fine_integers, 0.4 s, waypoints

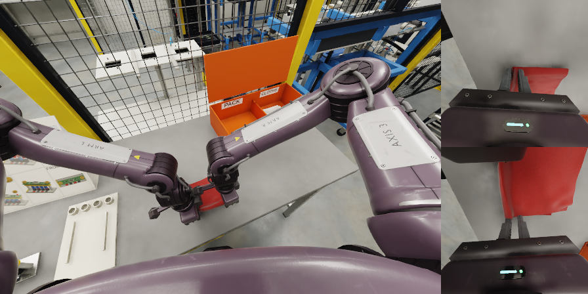R 350 -51 16, 2 -6 -100, 96 29 0, 13. L 312 64 16, 4 -17 -98, 97 24 0, 14. Base. Head -6 53. Camera 129 -7 628, 60 -6 -80, -10 -100 0
35002,-5112,1551,18336,24806,-557,1337,31226,6362,1577,18498,23580,-1626,1419,0,0,0,-986,9191

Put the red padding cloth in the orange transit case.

34731,-5243,1299,18354,24825,-702,717,30846,6325,1345,18599,23778,-2110,710,7,-2,0,-981,9191
